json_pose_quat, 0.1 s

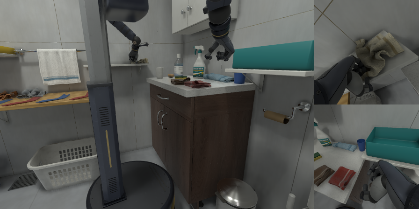R 369 -248 1003, -2 60 -80, 99 -8 -9, 18, tips 17 24 106, 17 70 108, 7 43 74, -10 41 66, -22 39 60. L 258 631 996, 0 7 -100, 1 -100 -7, 7, tips 17 -31 104, 18 -62 105, 6 -44 71, -10 -40 63, -21 -39 56. Base. Camera -162 -812 1000, 38 89 -26, 91 -41 -3
{"right": {"position": [0.369, -0.248, 1.003], "rotation": [0.243, -0.708, -0.632, -0.203], "gripper": 0.018, "thumb": [0.017, 0.024, 0.106], "index": [0.017, 0.070, 0.108], "middle": [0.007, 0.043, 0.074], "ring": [-0.010, 0.041, 0.066], "little": [-0.022, 0.039, 0.060]}, "left": {"position": [0.258, 0.631, 0.996], "rotation": [0.033, -0.999, -0.007, 0.000], "gripper": 0.007, "thumb": [0.017, -0.031, 0.104], "index": [0.018, -0.062, 0.105], "middle": [0.006, -0.044, 0.071], "ring": [-0.010, -0.040, 0.063], "little": [-0.021, -0.039, 0.056]}, "base": [0.000, 0.000, 0.000]}

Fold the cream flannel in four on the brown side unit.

{"right": {"thumb": [0.017, 0.024, 0.107], "index": [0.017, 0.070, 0.107], "little": [-0.021, 0.039, 0.060]}, "left": {"position": [0.258, 0.633, 0.994], "gripper": 0.001, "thumb": [0.018, -0.036, 0.103], "index": [0.019, -0.059, 0.105], "middle": [0.006, -0.044, 0.069], "ring": [-0.010, -0.040, 0.061], "little": [-0.021, -0.039, 0.054]}}
